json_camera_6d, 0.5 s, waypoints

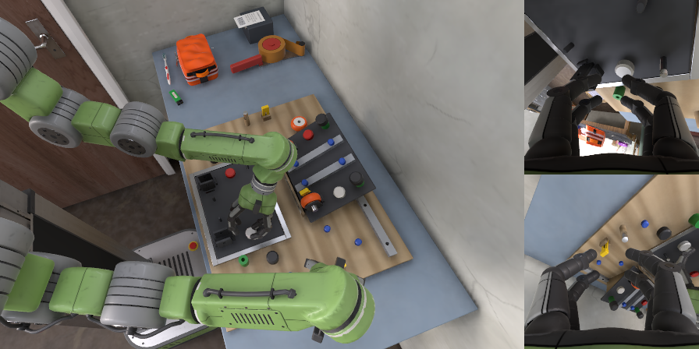R 146 222 643, 19 21 96, -93 -28 24, 40, tips 18 -28 146, 18 28 146, -18 28 146, -18 -28 147. L -43 144 814, -29 76 58, 95 29 10, 28, tips 18 22 146, 18 -22 146, -18 -22 146, -18 23 146. Base. Camera 856, -8 -49 -87
{"right": {"position": [0.146, 0.222, 0.643], "rotation": [-0.320, 0.937, -0.141, -0.929, -0.280, 0.242], "gripper": 0.040, "thumb": [0.018, -0.028, 0.146], "index": [0.018, 0.028, 0.146], "middle": [-0.018, 0.028, 0.146], "ring": [-0.018, -0.028, 0.147]}, "left": {"position": [-0.043, 0.144, 0.814], "rotation": [0.091, -0.579, 0.810, 0.953, 0.286, 0.097], "gripper": 0.028, "thumb": [0.018, 0.022, 0.146], "index": [0.018, -0.022, 0.146], "middle": [-0.018, -0.022, 0.146], "ring": [-0.018, 0.023, 0.146]}, "base": [0.000, 0.000, 0.000]}

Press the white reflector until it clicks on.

{"right": {"position": [0.146, 0.222, 0.643], "rotation": [-0.319, 0.937, -0.142, -0.929, -0.279, 0.244], "gripper": 0.040, "thumb": [0.018, -0.028, 0.146], "index": [0.018, 0.028, 0.146], "middle": [-0.018, 0.028, 0.146], "ring": [-0.018, -0.028, 0.146]}, "left": {"position": [-0.040, 0.138, 0.813], "rotation": [-0.610, -0.642, 0.465, 0.764, -0.318, 0.562], "gripper": 0.013, "thumb": [0.018, 0.014, 0.146], "index": [0.018, -0.015, 0.146], "middle": [-0.018, -0.015, 0.146], "ring": [-0.018, 0.016, 0.146]}, "base": [0.000, 0.000, 0.000]}
